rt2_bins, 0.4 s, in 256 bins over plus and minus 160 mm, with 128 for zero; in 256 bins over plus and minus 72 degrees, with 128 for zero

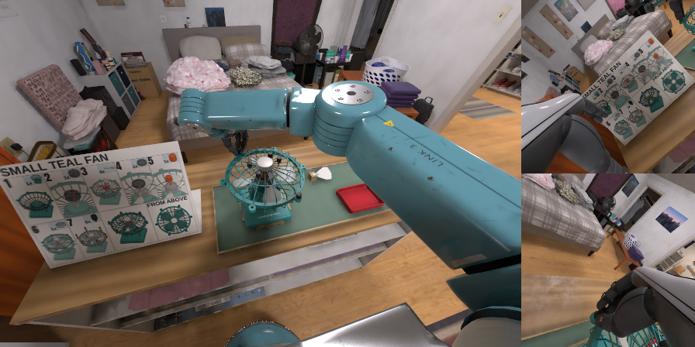R 614 -57 196, 5 -7 -100, 67 -74 9, 5, tips 15 38 124, 25 58 126, 7 58 124. L 301 426 317, 0 0 -100, -100 0 0, 96, tips 15 12 123, 21 -106 124, 4 -106 125. Base. Head -14 46. Camera 160 -20 549, 68 -17 -72, -25 -97 0

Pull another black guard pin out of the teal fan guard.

0 123 125 155 128 128 126 255 129 129 127 128 126 127 128 128 128 128 128 128 128 128 128 0 128 128 128 128 128 128 128 128 128 128 128 128 128 128
